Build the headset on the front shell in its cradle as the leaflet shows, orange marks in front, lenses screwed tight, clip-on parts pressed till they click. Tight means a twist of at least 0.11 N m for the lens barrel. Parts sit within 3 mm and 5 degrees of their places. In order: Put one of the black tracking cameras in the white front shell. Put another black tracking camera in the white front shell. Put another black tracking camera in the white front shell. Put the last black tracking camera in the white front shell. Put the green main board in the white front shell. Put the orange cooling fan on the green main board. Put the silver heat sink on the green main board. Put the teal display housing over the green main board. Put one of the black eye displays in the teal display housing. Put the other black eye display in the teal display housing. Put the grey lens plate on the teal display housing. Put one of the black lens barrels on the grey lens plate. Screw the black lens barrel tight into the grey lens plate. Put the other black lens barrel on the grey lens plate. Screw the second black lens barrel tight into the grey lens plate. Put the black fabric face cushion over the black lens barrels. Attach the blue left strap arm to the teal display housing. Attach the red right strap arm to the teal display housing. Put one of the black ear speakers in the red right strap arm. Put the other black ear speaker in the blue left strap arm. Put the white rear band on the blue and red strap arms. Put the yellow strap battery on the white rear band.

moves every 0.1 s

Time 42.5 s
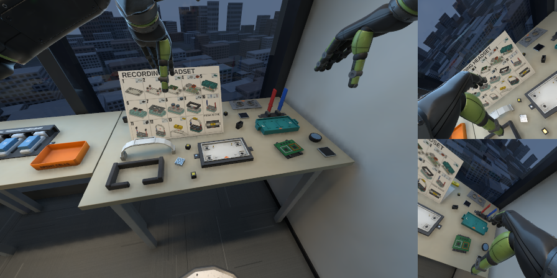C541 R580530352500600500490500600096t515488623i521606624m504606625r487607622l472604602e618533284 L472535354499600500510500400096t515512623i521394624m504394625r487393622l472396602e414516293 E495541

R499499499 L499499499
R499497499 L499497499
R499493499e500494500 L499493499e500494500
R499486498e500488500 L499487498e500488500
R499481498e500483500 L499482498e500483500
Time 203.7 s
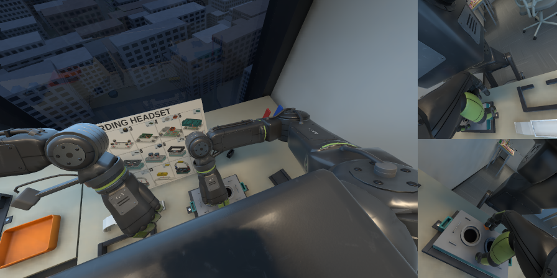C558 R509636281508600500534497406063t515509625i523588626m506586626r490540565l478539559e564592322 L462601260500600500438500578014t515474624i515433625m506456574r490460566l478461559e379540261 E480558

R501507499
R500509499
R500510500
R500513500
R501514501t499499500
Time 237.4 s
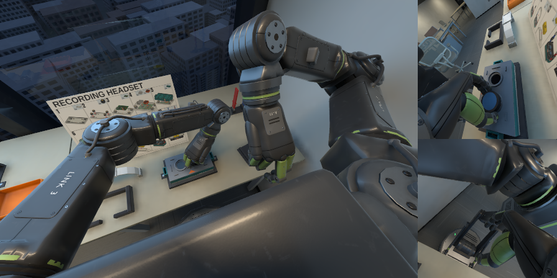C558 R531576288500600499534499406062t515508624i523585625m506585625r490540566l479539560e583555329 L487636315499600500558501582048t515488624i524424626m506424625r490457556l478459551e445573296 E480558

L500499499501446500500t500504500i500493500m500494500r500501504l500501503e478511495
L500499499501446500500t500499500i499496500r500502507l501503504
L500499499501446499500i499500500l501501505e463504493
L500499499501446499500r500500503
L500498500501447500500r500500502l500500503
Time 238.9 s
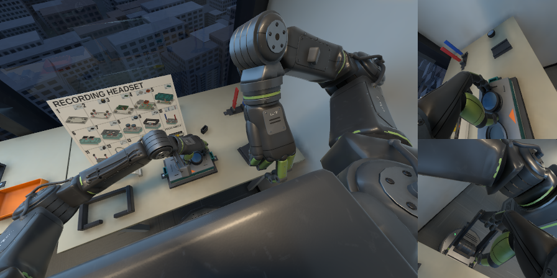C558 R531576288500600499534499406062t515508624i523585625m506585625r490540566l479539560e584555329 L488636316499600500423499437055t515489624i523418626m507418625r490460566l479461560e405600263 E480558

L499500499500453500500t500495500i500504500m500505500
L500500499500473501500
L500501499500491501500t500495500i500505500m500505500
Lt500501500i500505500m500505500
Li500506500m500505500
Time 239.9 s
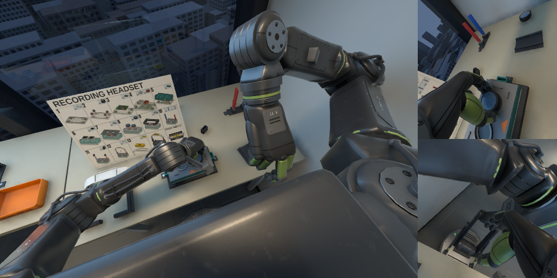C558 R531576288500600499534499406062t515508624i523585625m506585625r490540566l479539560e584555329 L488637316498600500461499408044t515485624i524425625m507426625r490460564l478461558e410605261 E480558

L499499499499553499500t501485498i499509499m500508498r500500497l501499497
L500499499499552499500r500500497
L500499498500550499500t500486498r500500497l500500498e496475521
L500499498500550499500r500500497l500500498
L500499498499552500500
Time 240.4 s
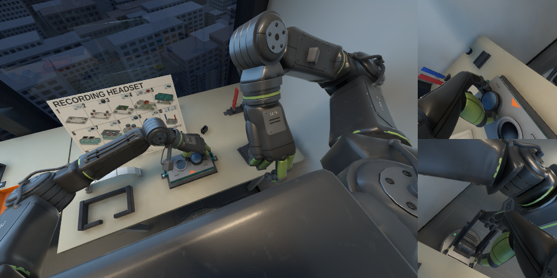C558 R531576288500600499534499406062t515508624i523585625m506585625r490540566l479539560e584555329 L488637316498600500401498487043t515484624i524426626m507426625r490460560l479460554e404591272 E480558

L499499498499555500500r500499498l500499498
L499499498499557499500
L499499497500558499500
L499499497500558500500r500499499l500499499
L499499497500558500500e546477528
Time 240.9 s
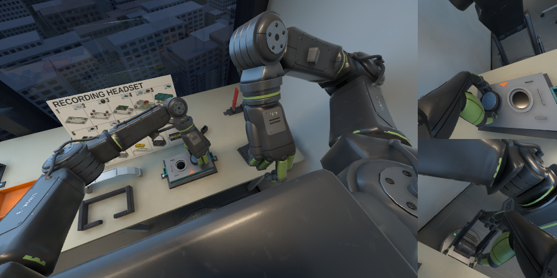C558 R531576288500600499534499406062t515508624i523585625m506585625r490540566l479539560e584555329 L488637315499600500441499581043t515484624i524426626m507426625r490459557l478459552e423583287 E480558

L499499498500553500500
L499499499500541500500m499506499r499499499e533484514
L499499499500532500500
L498499499500529500500
L498499498500528500500
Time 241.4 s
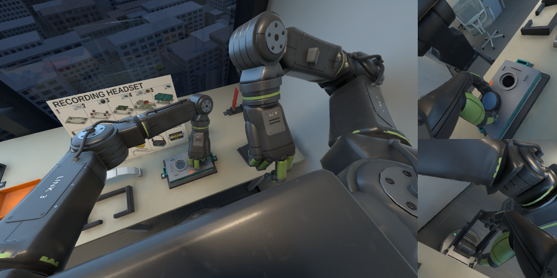C558 R531576288500600499534499406062t515508624i523585625m506585625r490540566l479539560e584555329 L487637315499600500513500599043t517485624i523426626m505427625r490458556l478458551e439575294 E480558

L499499499500527500500
L499500499500525500500t497484497r500499499
L499499499500518500500t494485497m501505498
L499499499500495500500t491485497
Lt489485497
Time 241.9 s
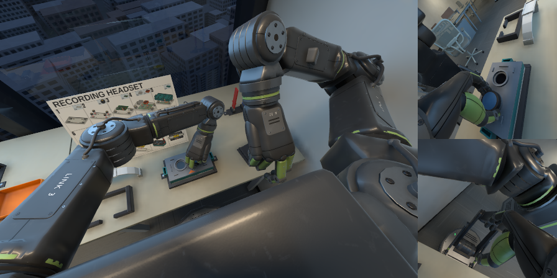C558 R530576288500600499534499406062t515508624i523585625m506585625r490540566l479539560e583555329 L487637316499600500540501592042t520484624i523426626m505427625r490457556l478458551e443574295 E480558

hold
hold
L501499498
Lt494490499i500506499m501505499
Lt498497500i500502500m500501500
Lt500501500i500499500m500499500
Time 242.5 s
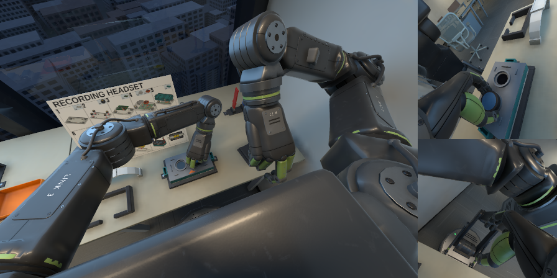C558 R531576288500600499534499406062t515508624i523585625m506585625r490540566l479539560e584555329 L487637315499600500536501593044t518485624i524426626m505426625r490457556l478458551e443575295 E480558

Lt500503500i500496500m500496500
Lt499505500i500493500m500493500r500500501
Lt497505500i500492500m500492500r500501502l500502504
Lt498502500i500495500m501495500r500502506l500501503
Lt498499500i500499500r500501504l501502504
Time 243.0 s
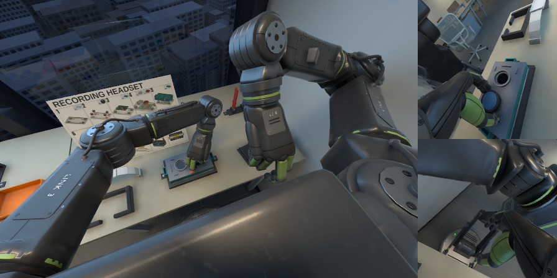C558 R531576288500600499534499406062t515508624i523585625m506585625r490540566l479539560e584555329 L487637315499600500537501593058t516490624i524417626m506418625r490458559l478460554e443575295 E480558

Lr500503504l501501504
L499498499r500502503l501501504
L499496499500499500500r500501503l500500503
L499487499500495500500
L499476498501488500500t500493500i500506500m500507500r500499502l500500501e489489503
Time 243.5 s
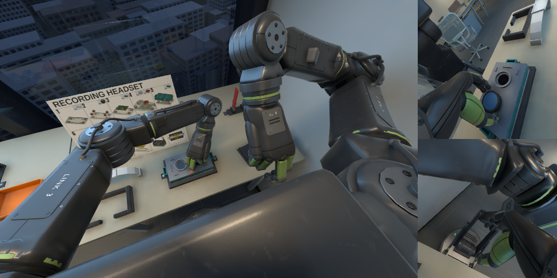C558 R531576288500600499534499406062t515508624i523585625m506585625r490540566l479539560e584555329 L487636315499600500535501594056t515489624i524418626m506418625r490461564l478461559e442574295 E480558

L499465498501478500500t500488500i500511500m500512500r500499502e481478505
L499457499500469500500t500488500i500512500m500512500e476471505
L499454499500465500500t499500500i500502500m500501500e472472502
L498454498500465499500t500495499i500504499m500502499r500500499l501500499e470478499
L495455498500465499500t500496500i500504500m500504500r500500501l501500500e464482493
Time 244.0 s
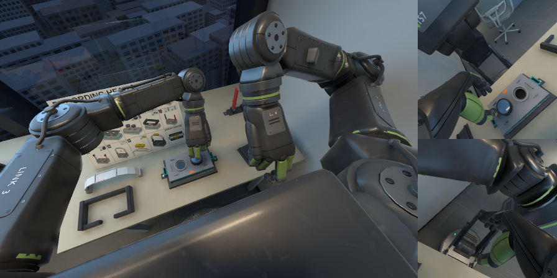C558 R531576288500600499534499406062t515508624i523585625m506585625r490540566l479539560e584555329 L487615315498600501486499599036t515479625i524428626m506428625r490460566l478461559e428561296 E480558

L489457498500464500500t500496500m500504500r500500501e462485490
L481461497500464500500i500501500m500500501r500500501e457485485
L472466496500465499500t500493498i500504498m500503499r500500498l500500499e453491479
L464475495500465499500t500499500i500500499m500501500r500500499l500500501
L459484494500465500500
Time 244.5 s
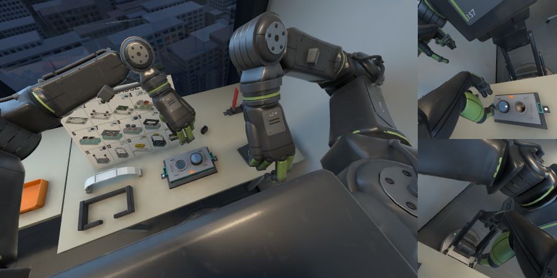C558 R531576288500600499534499406062t515508624i523585625m506585625r490540566l479539560e584555329 L478595314499600501427499569023t515472624i524434625m506433625r490460566l479461559e402554286 E480558

L457491494500465500500i500498501r500500501l500500501
L456498494500465500500
L456504494500465500500
L457509495500465500500e466500451
L461518495500465500500e472501451
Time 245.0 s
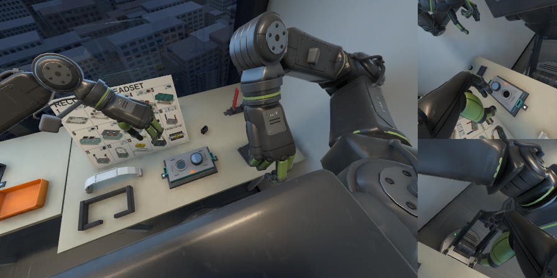C558 R531576288500600499534499406062t515508624i523585625m506585625r490540566l479539560e585555329 L454593312499600501400499508026t515474624i524432625m506433625r490460566l479461560e379554260 E480558

L468527496500465500500e478504454
L478536497500465500500
L488540498500466500500
L496538499501469500500
L500534499501473500500
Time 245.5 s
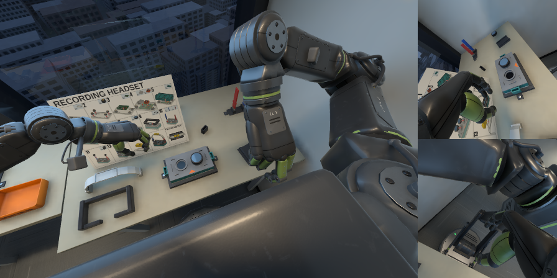C558 R531576288500600499534499406062t515508624i523585625m506585625r490540566l479539560e585555329 L441611311499600500416499446026t515474624i524432625m506433625r490460566l479461560e372559242 E480558

L501525499500479500500
L501516500500486500500
L501509500501492500500
hold
L500500499500499500500
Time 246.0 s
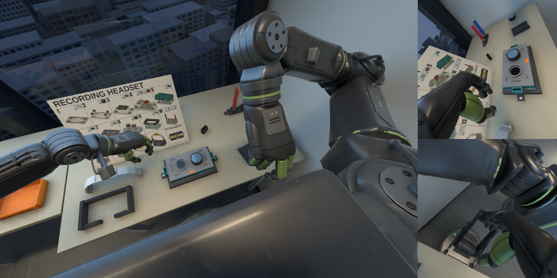C558 R531576288500600499534499406062t515508624i523585625m506585625r490540566l479539560e585555329 L442621311499600501435500424026t515474624i524432625m506433625r490460566l479461560e372563240 E480558

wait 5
L501499500
hold
L501499499
hold
hold
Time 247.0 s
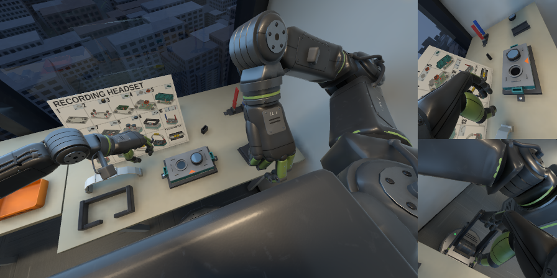C558 R531576288500600499534499406062t515508624i523585625m506585625r490540566l479539560e585555329 L442621311499600500435500424026t515474624i524432625m506433625r490460566l479461560e372563241 E480558

B499501500
B494509500
B487522500
B481533499
B479536499
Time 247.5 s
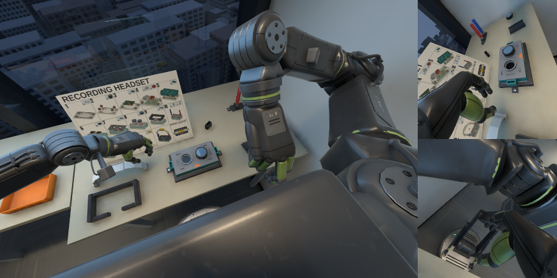C558 R530576287500600499534499406062t515508624i523585625m506585625r490540566l479539560e584555330 L441621310499600500435499424026t515474624i524432625m506433625r490460566l479461560e372563240 E480558

B483530500
B491516500
hold
hold
hold
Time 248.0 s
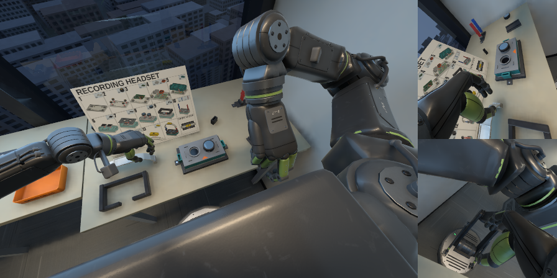C558 R532576289500600499534499406062t515508624i523585625m506585625r490540566l479539560e585555328 L442621311499600500435499424026t515474624i524432625m506433625r490460566l479461560e372563241 E480558

hold
hold
hold
hold
hold
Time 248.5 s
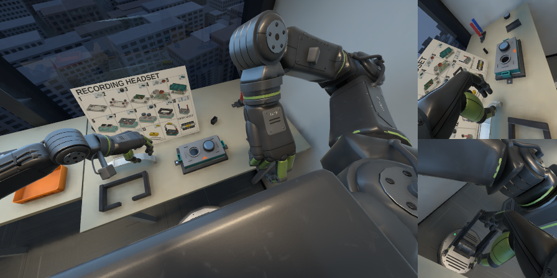C558 R531576288500600499534499406062t515508624i523585625m506585625r490540566l479539560e585555330 L442621311499600500435500424026t515474624i524432625m506433625r490460566l479461560e373563241 E480558

hold
R504500510500507500500
R506499521500516500500
R509499534500526500500
R512499544501532500500
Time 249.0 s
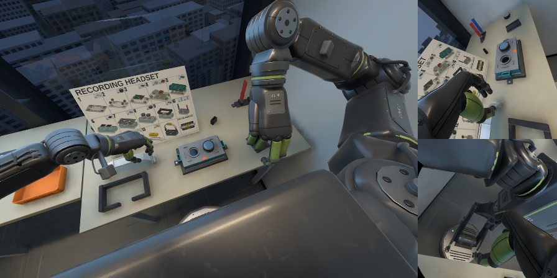C558 R534576300500600499505499400062t515508624i523585625m506586625r490540566l479539560e595555324 L442621311499600500435500424026t515474624i524432625m506433625r490460566l479461560e372563241 E480558

R514499548501535499500
R514500549500535499500
R513501549500536500500
R514501548501536500500
R517505547501535499500
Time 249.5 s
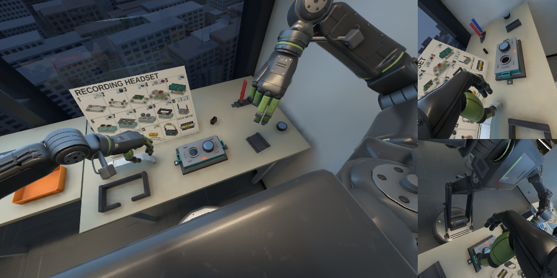C558 R541577327500600498442498419062t515508624i523585625m506586625r490540566l479539560e609554311 L442621311499600500435500424026t515474624i524432625m506433625r490460566l479461560e372563240 E480558

R519511544501535499500
R523517540501536499500
R526522535501536499500
R528527528502536499500
R530532523502535499500
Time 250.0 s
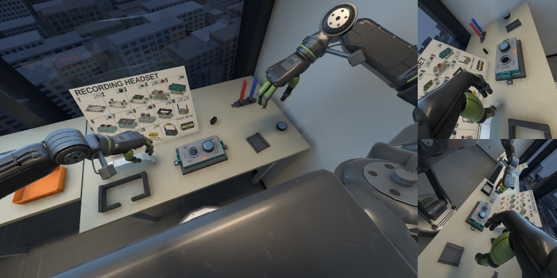C558 R555589347500600499404500473062t515508624i523585625m506586625r490540566l479539560e618552299 L442621311499600500435500424026t515474624i524432625m506433625r490460566l479461560e372563240 E480558

R531534519501535500500
R531535516501536500500
R530536515501536500500
R530536515501536500500
R530536515501536499500
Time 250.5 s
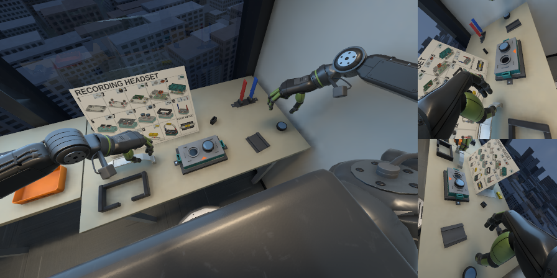C558 R573609357500600498408501539062t515508624i523585625m506586625r490540566l479539560e625545284 L442621311499600500435500424026t515474624i524432625m506433625r490460566l479461560e372563241 E480558

R530536515501535499500e504496490
R529536515501535500500e502500494
R529535515501535500500
R526533513501533500500
R521530511501529500500
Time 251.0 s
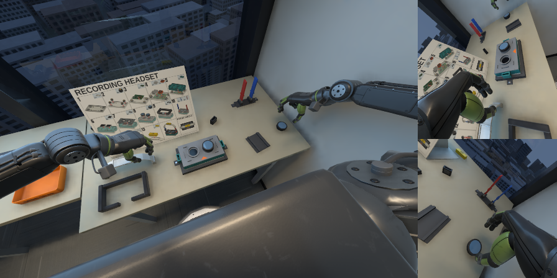C558 R588626365500600499445501584062t515508624i523585625m506586625r490540566l479539560e625544283 L442621311499600500435500424026t515474624i524432625m506433625r490460566l479461560e372563241 E480558

R513525507501520500500
R506519503501511500500
R501511501500506500500
R500504500
hold
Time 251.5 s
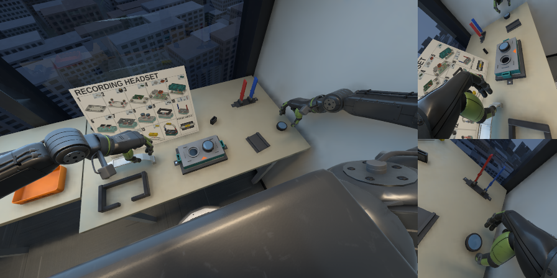C558 R593636367500600499465501594062t515508624i523585625m506586625r490540566l479539560e625547285 L441621311499600500435500424026t515474624i524432625m506433625r490460566l479461560e372563241 E480558

hold
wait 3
R498498498
R497498498
hold
hold
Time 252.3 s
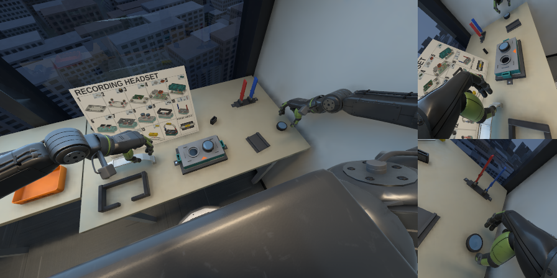C558 R592636367500600499464501593062t515508624i523585625m506586625r490540566l479539560e625547285 L441621311499600500435500424026t515474624i524432625m506433625r490460566l479461560e372563241 E480558

R499506499
R498514499501500499500
R498522499
R498525499
R499519499
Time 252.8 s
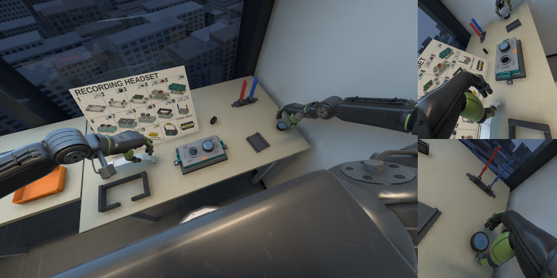C558 R591645367500600500464501593062t515508624i523585625m506586625r490540566l479539560e623551289 L442621311499600500435500424026t515474624i524432625m506433625r490460566l479461560e372563241 E480558

R499510499t500506500i500495500m500495500
R500503498
R500500498501500500500i500495500m500495500
R500499499t500504500i500495500m500495500
Rt500504500i500495500m500495500
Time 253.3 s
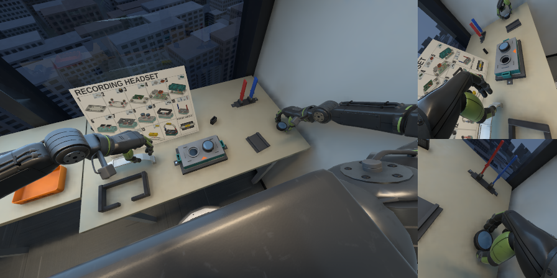C558 R592648367500600500465500593051t515514624i523580625m506580625r490540566l479539560e623552290 L441621311499600500435500424026t515474624i524432625m506433625r490460566l479461560e372563241 E480558

R499499499t500504500i500495500m500495500
Rt500499500i501500500m500495500
Rt500501500i500499500m500499500
Rt500506499i500498499m500499499r500500499l500500499
Rt501511499i499496500m500497499r500500497l501500497
Rt501509499
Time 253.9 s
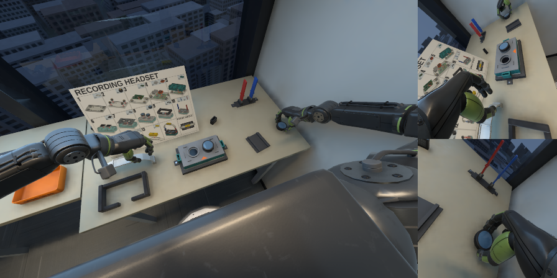C558 R591648367500600500465500594044t515517624i524576625m506576625r490540564l479539558e623553290 L442621311499600500435500424026t515474624i524432625m506433625r490460566l479461560e372563241 E480558

R498497499t501509499i500495500m500495499r500500497l501501497
R493488499500498500500r500500497l501501497
R485478499500493500500t500508499r500500497
R468474500500484500500i499495499r500500497l500500498
R450475500500475500500
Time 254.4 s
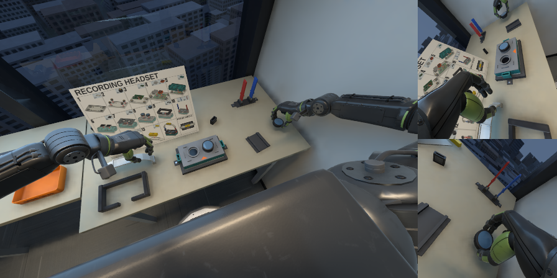C558 R581640367500600500449500586044t515517624i524575625m506575625r491540560l479540554e623551289 L441621311499600500435500424026t515474624i524432625m506433625r490460566l479461560e371563241 E480558

R441478500500470500500r500501497l500500498
R440481500500470500500
R440482500500470500500
R440483499500470500500t501509499r499501498l500501499e482516527
R441484496500470500500
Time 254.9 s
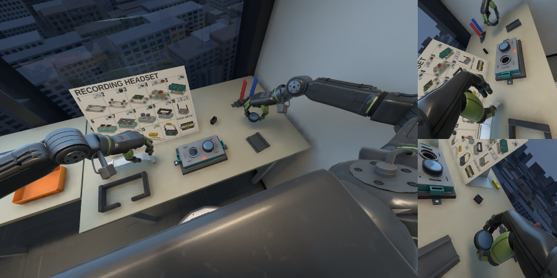C558 R549630367501600500411500545044t515517624i524575625m506575625r490542557l479541552e617559300 L442621311499600500435500424026t515474624i524432625m506433625r490460566l479461560e372563241 E480558

R441484493500470500500
R441487485499470500500r500502499l500501499
R443490479500470501500
R446493472500470501500e471511525
R449495466500471500500
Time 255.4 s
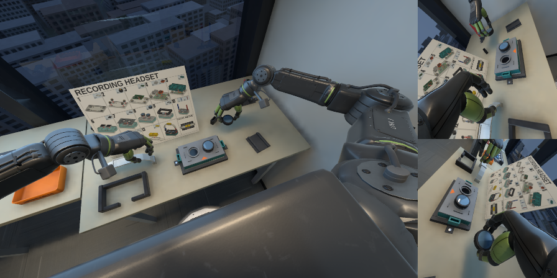C558 R521625358500600500400500494044t515517624i524575625m506575625r490543556l478542551e602567315 L442621311499600500435500424026t515474624i524432625m506433625r490460566l479461560e372563240 E480558

R452497461500471500500
R453498459500470500500
R454499458499470500500
R455500458499471500500e457509519
R459502462500473501500e456507517
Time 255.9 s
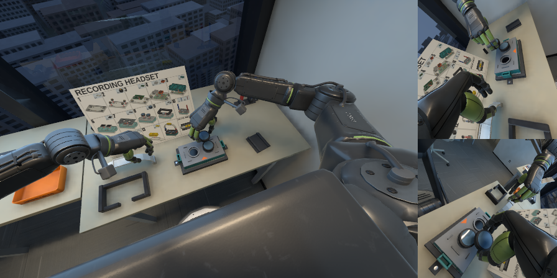C558 R493625334500600500422501437044t515517624i524575625m506575625r490543556l478542551e582574326 L442621311499600500435500424026t515474624i524432625m506433625r490460566l479461560e372563240 E480558

R464505467500477501500
R476510477499485500500
R489512488500493500500
R497509495500497500500
R500504498
